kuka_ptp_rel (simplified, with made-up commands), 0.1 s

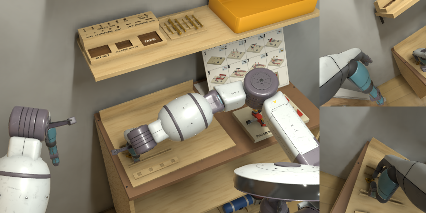R joints 139 5 -103 99 66 -85 105, 715 213 16, -1 -1 -100, 99 -16 -1, 4, tips 24 41 133, 27 77 135, 8 54 92. L joints 144 80 -69 106 87 -93 26, 643 495 318, 0 0 -100, -100 0 0, 119, tips 22 14 152, 30 -130 154, 6 -130 154. Torso joints 281. Base. Camera -136 444 1195, 64 -26 -72, -40 -92 -2

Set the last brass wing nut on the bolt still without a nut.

R: GRIP(3.1)
R: SET_thumb({thumb_x -0.1, thumb_y 0.9, thumb_z 0.0})
R: SET_index({index_x -1.0, index_y -2.1, index_z 0.0})
